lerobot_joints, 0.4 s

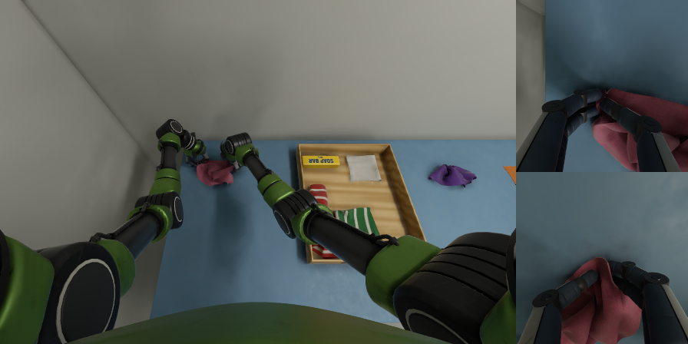R joints -30 33 50 12 -45 161, 620 114 15, -1 -2 -100, -72 -69 2, 12, tips 0 -15 143, 12 15 145, -12 15 145. L joints 11 29 57 35 -88 84, 631 275 14, -1 8 -100, 13 -99 -8, 0, tips 0 5 143, 12 -9 145, -12 -8 145. Torso joints 677. Base. Head 0 60. Camera 100 1 866, 49 0 -87, 0 -100 0
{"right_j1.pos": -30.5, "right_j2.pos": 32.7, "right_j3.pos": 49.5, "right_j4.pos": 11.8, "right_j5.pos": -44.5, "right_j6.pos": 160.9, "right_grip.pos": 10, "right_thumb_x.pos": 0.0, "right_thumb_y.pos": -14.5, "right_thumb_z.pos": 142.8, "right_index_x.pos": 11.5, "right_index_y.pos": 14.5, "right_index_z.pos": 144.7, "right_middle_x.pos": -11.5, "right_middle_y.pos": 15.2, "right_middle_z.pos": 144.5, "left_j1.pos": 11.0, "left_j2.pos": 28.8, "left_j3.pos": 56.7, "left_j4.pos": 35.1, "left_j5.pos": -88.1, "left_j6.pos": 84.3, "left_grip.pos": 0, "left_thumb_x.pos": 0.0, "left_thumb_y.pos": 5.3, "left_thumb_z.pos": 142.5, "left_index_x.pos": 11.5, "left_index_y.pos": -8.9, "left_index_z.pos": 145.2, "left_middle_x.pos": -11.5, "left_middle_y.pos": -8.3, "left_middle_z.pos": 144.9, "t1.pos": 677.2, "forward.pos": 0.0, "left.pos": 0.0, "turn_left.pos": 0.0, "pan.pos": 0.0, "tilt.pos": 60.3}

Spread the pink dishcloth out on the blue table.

{"right_j1.pos": -30.7, "right_j2.pos": 34.5, "right_j3.pos": 46.1, "right_j4.pos": 11.3, "right_j5.pos": -44.2, "right_j6.pos": 161.2, "right_grip.pos": 0, "right_thumb_x.pos": 0.0, "right_thumb_y.pos": -6.0, "right_thumb_z.pos": 140.8, "right_index_x.pos": 11.5, "right_index_y.pos": 7.3, "right_index_z.pos": 143.3, "right_middle_x.pos": -11.5, "right_middle_y.pos": 8.2, "right_middle_z.pos": 143.5, "left_j1.pos": 11.0, "left_j2.pos": 28.9, "left_j3.pos": 55.8, "left_j4.pos": 35.2, "left_j5.pos": -87.7, "left_j6.pos": 84.0, "left_grip.pos": 0, "left_thumb_x.pos": 0.0, "left_thumb_y.pos": 2.5, "left_thumb_z.pos": 141.4, "left_index_x.pos": 11.5, "left_index_y.pos": -3.8, "left_index_z.pos": 144.0, "left_middle_x.pos": -11.5, "left_middle_y.pos": -4.0, "left_middle_z.pos": 143.3, "t1.pos": 676.9, "forward.pos": -0.1, "left.pos": 0.2, "turn_left.pos": 0.0, "pan.pos": -0.1, "tilt.pos": 60.2}
